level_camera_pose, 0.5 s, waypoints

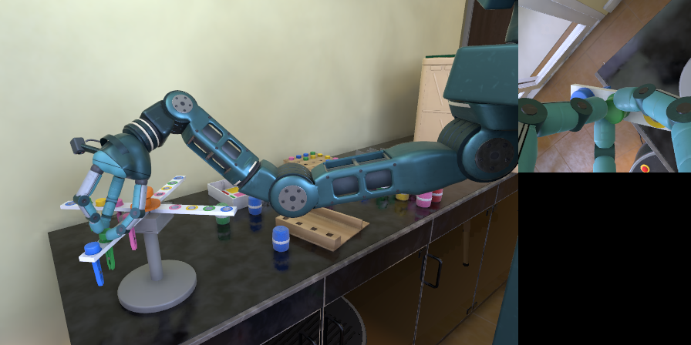R -269 254 493, -32 87 -37, 56 49 67, 11, tips 0 -7 146, 15 9 151, -15 9 151. Base. Camera 475, -1 32 95, 100 4 0
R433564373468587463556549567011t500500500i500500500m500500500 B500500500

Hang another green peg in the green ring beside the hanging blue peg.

R432568373469588463557548567000i483490490m517490490
